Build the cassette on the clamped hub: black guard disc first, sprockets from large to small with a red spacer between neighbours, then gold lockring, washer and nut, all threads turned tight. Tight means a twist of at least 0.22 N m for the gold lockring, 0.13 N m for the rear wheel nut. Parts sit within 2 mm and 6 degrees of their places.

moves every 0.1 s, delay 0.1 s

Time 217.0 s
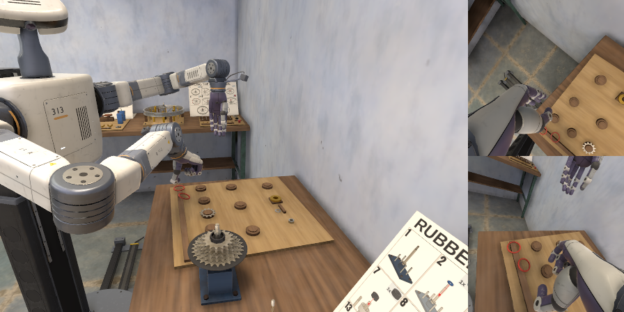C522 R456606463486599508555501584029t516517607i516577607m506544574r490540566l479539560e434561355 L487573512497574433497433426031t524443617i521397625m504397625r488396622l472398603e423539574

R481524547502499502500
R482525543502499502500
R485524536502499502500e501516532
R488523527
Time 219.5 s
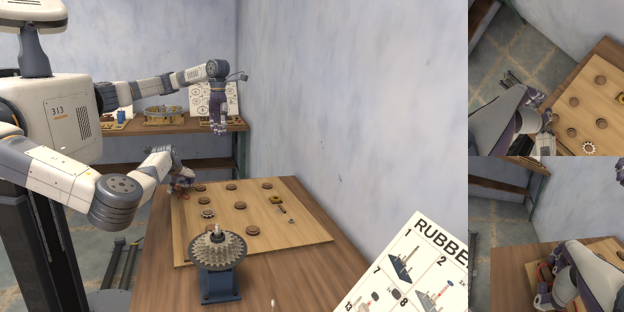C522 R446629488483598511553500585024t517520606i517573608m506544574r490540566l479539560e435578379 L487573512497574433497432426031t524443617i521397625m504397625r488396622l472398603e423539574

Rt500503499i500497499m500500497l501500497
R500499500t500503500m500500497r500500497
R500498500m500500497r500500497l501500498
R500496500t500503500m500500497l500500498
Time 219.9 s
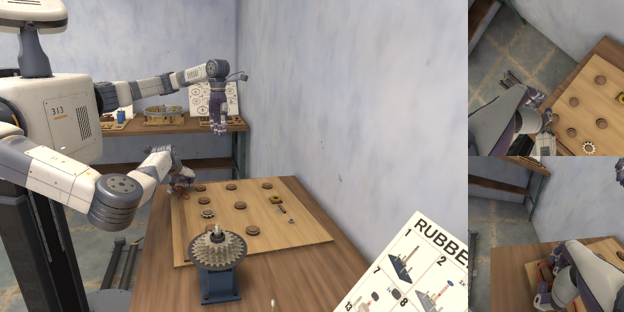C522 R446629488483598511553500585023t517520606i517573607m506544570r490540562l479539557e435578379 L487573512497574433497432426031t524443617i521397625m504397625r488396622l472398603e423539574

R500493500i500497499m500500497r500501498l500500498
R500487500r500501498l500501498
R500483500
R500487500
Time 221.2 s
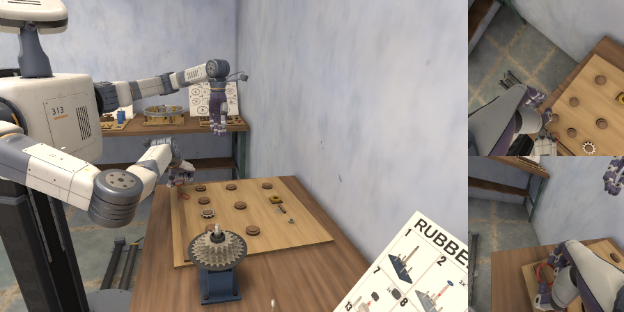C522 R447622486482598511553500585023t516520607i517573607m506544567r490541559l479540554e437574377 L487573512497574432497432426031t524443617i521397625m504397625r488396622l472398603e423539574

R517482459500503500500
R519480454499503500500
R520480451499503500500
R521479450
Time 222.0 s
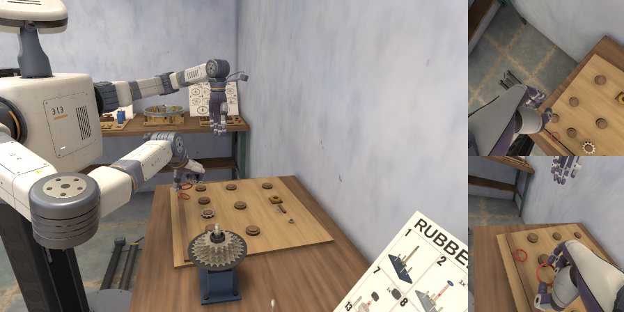C522 R460607450484598511560501580023t516520607i517572607m506544567r490541559l479540554e429562346 L487573512497574432497432426031t524443617i521397625m504397625r488396622l472398603e423539574

R521479450500503501500e481482468
R521479450499503500500e481483471
R521479450499503500500e481487475
R520480451499502500500e482490479
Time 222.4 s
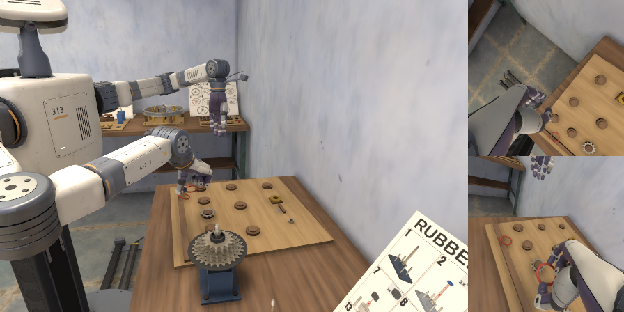C522 R468598430484598512564501577023t516520607i517572607m506544567r490541559l479540554e421555333 L487573512497574433497432426031t524443617i521397625m504397625r488396622l472398603e423539574

R521479451499503500500e482489480
R521479450499503500500e483489482
R521481450500503500500
R521484449500503500500
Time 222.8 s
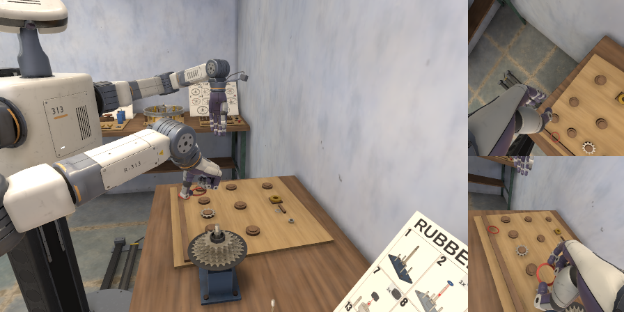C522 R476590410484598511567502575023t516520607i517572607m506544567r490541559l479540554e414551325 L487573512497574433497432426031t524443617i521397625m504397625r488396622l472398603e423539574

R522488448499503500500
R522493447499503500500
R520504452499503500500
R516516462
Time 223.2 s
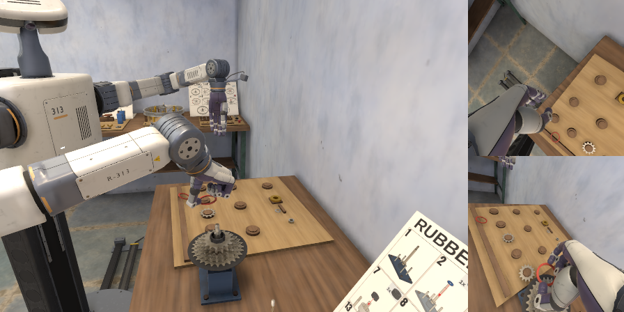C522 R484585389485598512570502572023t516520607i517572607m506544567r490541559l479540554e408550321 L487573512497574433497432426031t524443617i521397625m504397625r488396622l472398603e423539574

R511524476499502501500e496506498
R506526488499503500500e496506498
R502524496499503500500t500503499i501498501r500501500
R500520499m500500501
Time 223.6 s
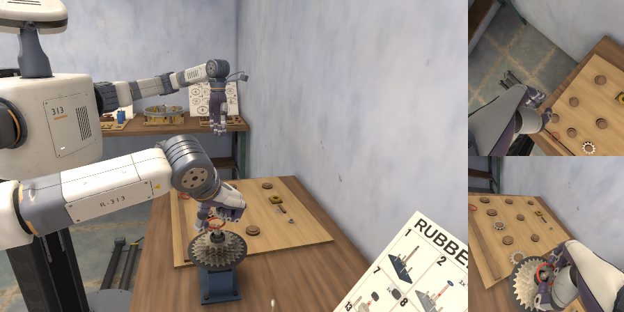C522 R489594377485598512572503569023t516520607i517572607m506544567r490541559l479540554e406553319 L488573512497574433497433426031t524443617i521397625m504397625r488396622l472398603e423539574

R500513500l500500501
Ri500497499r500500501
R500502501
hold
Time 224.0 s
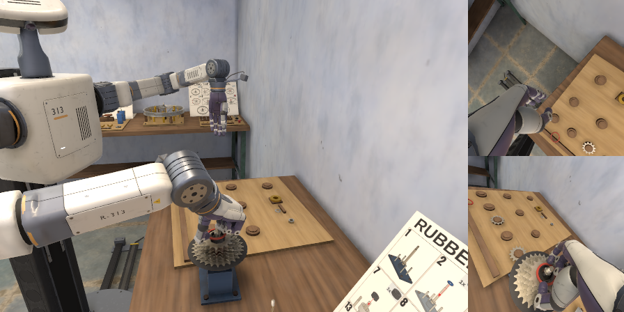C522 R489598377485598511573503568023t516521606i517573608m506544567r490542560l479540554e406554320 L487573512497574433497432426031t524443617i521397625m504397625r488396622l472398603e423539574

hold
R501499501503500503500
R502499501506500505500
R502500501505500504500
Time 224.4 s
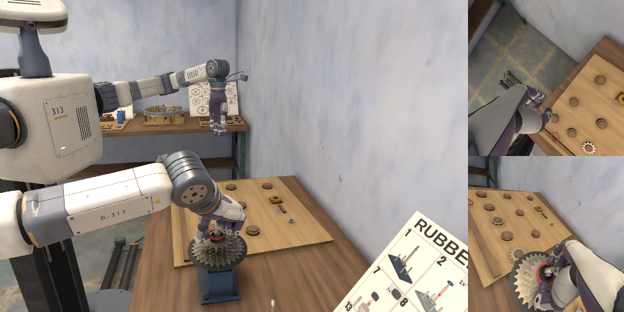C522 R489598378484598513573503568023t516521606i517573608m506544567r490541560l478540555e406555320 L487573512497574433497432426031t524443617i521397625m504397625r488396622l472398603e423539574

hold
hold
hold
R500501500503500502500
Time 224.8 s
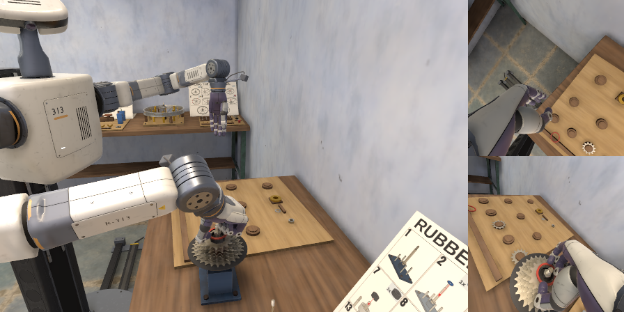C522 R489598378480597517573503569023t516521606i517573608m506544567r490541560l478540555e407556321 L487573512497574433497432426031t524443617i521397625m504397625r488396622l472398603e423539574

R501502499505500503500
R501503499504500503500
hold
R500503500
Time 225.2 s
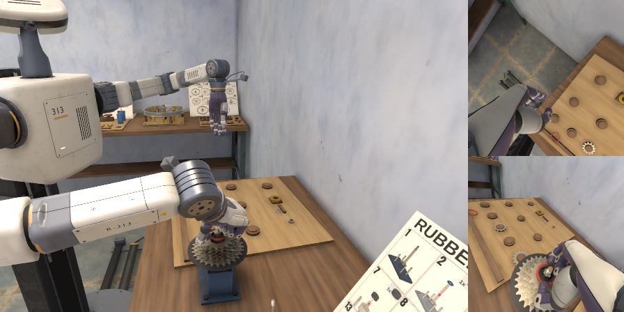C522 R489599378478595521573502569023t516521606i517573608m506544567r490541560l478540555e408557321 L487573512497574433497432426031t524443617i521397625m504397625r488396622l472398603e423539574

R500503500
R500505500
R500504500
R500503500
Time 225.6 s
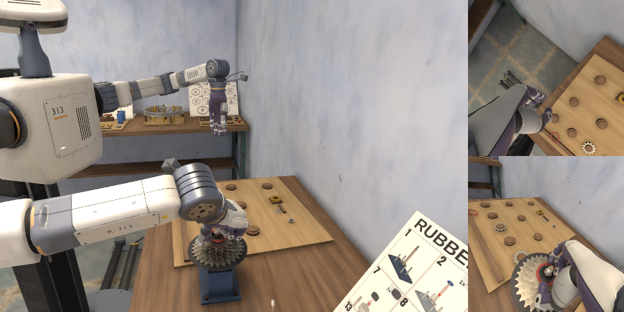C522 R489600378477595522573502569023t516521606i517573608m506544567r490541560l478540555e408557321 L487573512497574433497432426031t524443617i521397625m504397625r488396622l472398603e423539574

R500501500
hold
hold
Rt500501500i500498499
Rt499500500i500499500
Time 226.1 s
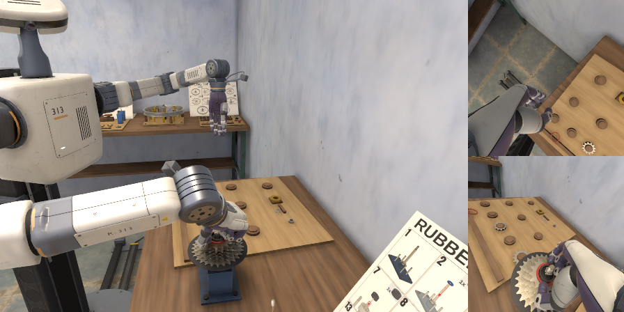C522 R489601378477595522573502569023t516521606i517573608m506544567r490541560l478540555e408558321 L487573512497574433497432426031t524443617i521397625m504397625r488396622l472398603e423539574

Rt500498500i500502500
Rt498496500i499505500
Rt499495500i499506500
Rt500497500m500500503r500500502l500500502
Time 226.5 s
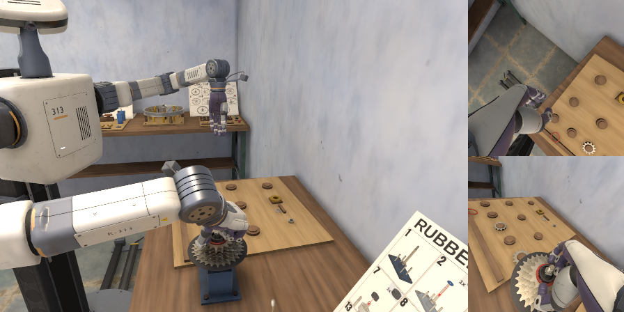C522 R489601378477595522573502569027t515518607i516576608m506544567r490541560l478540555e408558321 L487573512497574433497432426031t524443617i521397625m504397625r488396622l472398603e423539574

Ri500501499m500500505l501498503
Rm500500505r499500503
Rm500500504l500499503
R500498500r500500502l500500502
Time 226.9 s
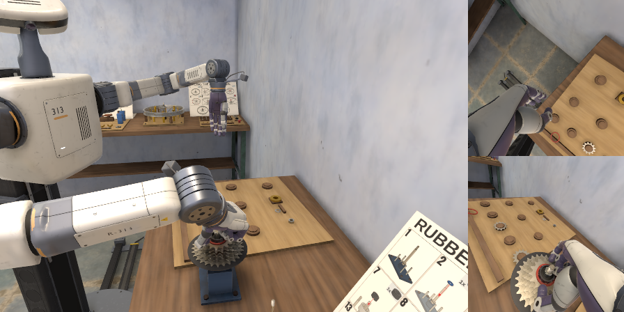C522 R489601378477595522573502569030t516516607i516578607m506544572r490541563l479539558e408558321 L487573512497574433497432426031t524443617i521397625m504397625r488396622l472398603e423539574

R500495500r500500502
R500489500
R500483500r500499501
R500476500r500499501
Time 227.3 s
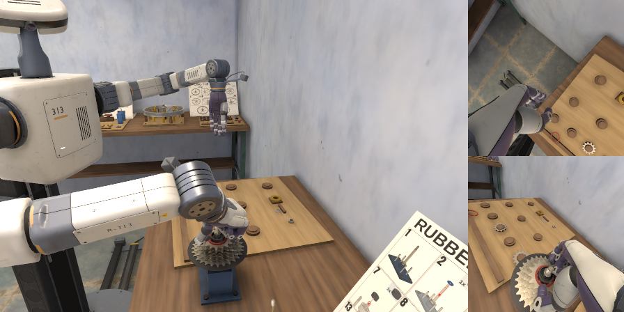C522 R489598378478595522573502569030t516516607i516578607m506544574r490541565l479539559e408557321 L487573512497574433497432426031t524443617i521397625m504397625r488396622l472398603e423539574

R500474500
R500474500e502486499
R500480500
R500490500
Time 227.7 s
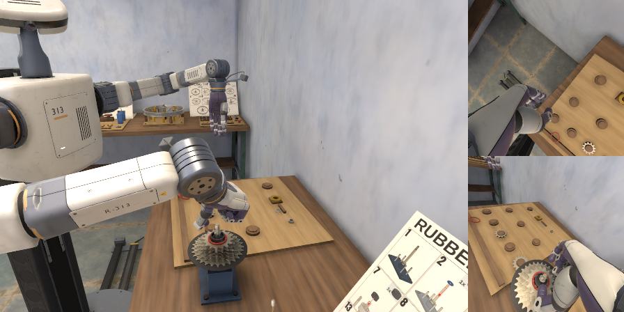C522 R489588378478595522573502569030t516516607i516578607m506544574r490540566l479539559e408553321 L487573512497574433497432426031t524443617i521397625m504397625r488396622l472398603e423539574

hold
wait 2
Lt499506503r500501500
Lt496527510i501499500m501499500r500520500l500508504
Lt493550510i502498499m501498500r501551485l503536505
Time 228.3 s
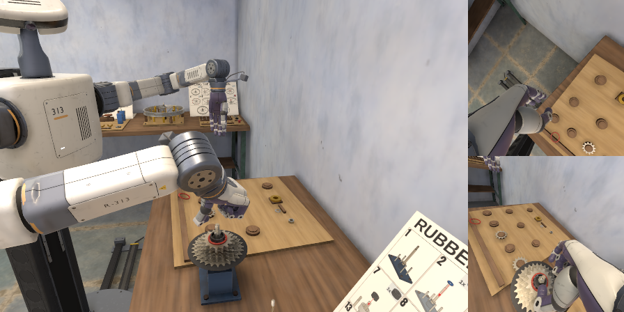C522 R489587378477595522573502569030t516516607i516578607m506544574r490540566l479539559e408551321 L487573512497574433497432426032t524444617i521397625m504397625r488396622l472398603e423539574

Lt493558504m502497500r502559460l507560485
Lt495546497i502498499r502541446l507554457
Lr502515459l504527452
hold
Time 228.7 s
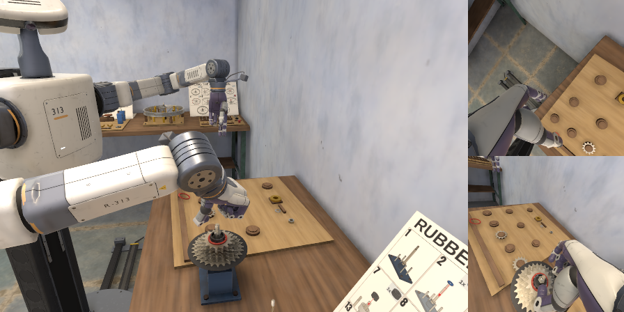C522 R489587378477595522573502569030t516516607i516578607m506544574r490540566l479539559e409551321 L487573512497574433497432426090t516501626i523399626m506394625r489458586l478457591e423539574

Ll500499493
Lr500500498l500500498
Lr500500499l500500498
Ll500500498
Ll500500499
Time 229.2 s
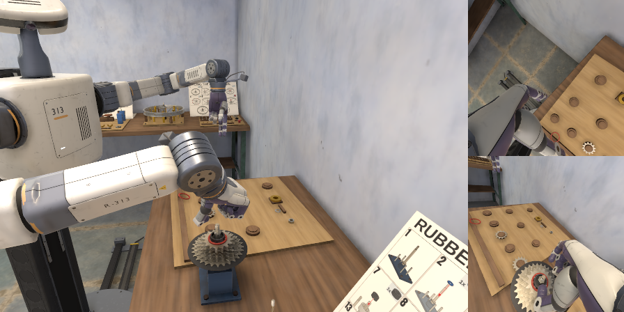C522 R489587378477595522573502569030t516516607i516578607m506544574r490540566l479539559e409551321 L487573512497574433497432426096t515512623i524399626m506394625r490460566l479461561e423539574

hold
hold
R494498500500507500500 L500501491503507497500t500496501i500499500m500502500
R487496500500514500500 L501502480505514495500t500483502i500509500m500512500
R479494499500518500500 L501504465507518493500
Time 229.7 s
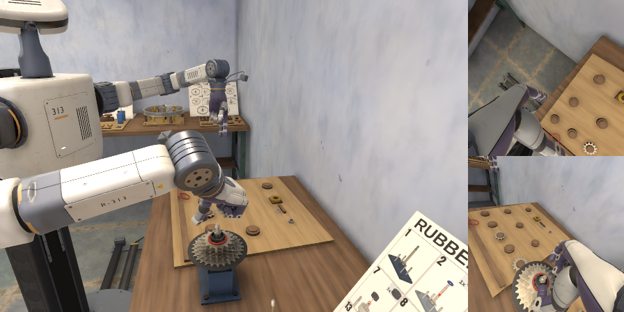C522 R488586378479595523576502564030t516516607i516578607m506544574r490540566l479539559e407551320 L488573510495575434491434425096t515510623i524399626m506395625r490460566l478461560e424539574

R473493498500518500500 L501505455507518493500t500487500i500509499m500512500
R469492494500518500500 L501507447508518493500t500491499i500508499m500512500
R467491489500518500500 L501507444507518493500t500490500i500510500m500512500e536495473
R469492483500518500500 L501508441507518493500t500493500i500510500m500511500e539494466
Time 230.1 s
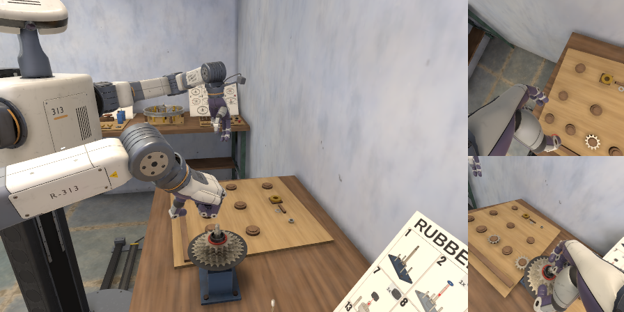C522 R477583377485595527590502543030t516516607i516578607m506544574r490540566l479539559e395549313 L487576492487582444466444424066t515492624i523412625m506411625r490460566l478461560e434538567

R471492478500518500500 L501507440507518493500t500495500i500505500m500505500e538495464
R474494473500518501500 L500508440507518493500t500501500i501500500m500501500e538496458
R477493470501518501500 L501508441507518493500t500492499i500503500m500504499r500500499l501500499
R480494469500517500500 L501508442507518493500t500501500i500501500m500501500r499500500l501500500
